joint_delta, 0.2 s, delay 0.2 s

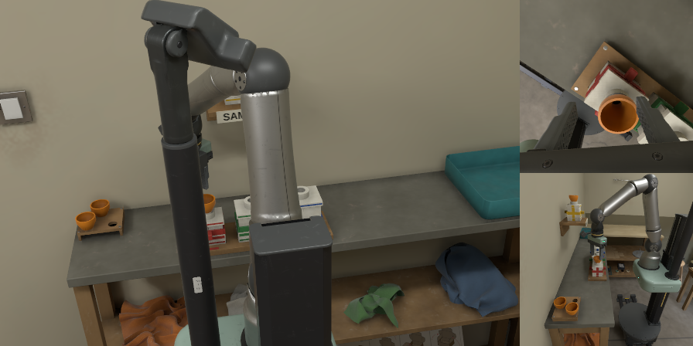R joints 16 12 40 114 -9 57 -14, 436 145 157, 0 0 -100, 67 -74 0, 66. Torso joints 476. Base. Camera -904 127 936, 87 -10 -49, -14 -99 -6

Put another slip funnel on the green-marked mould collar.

R332618464382429521794500 B500500500
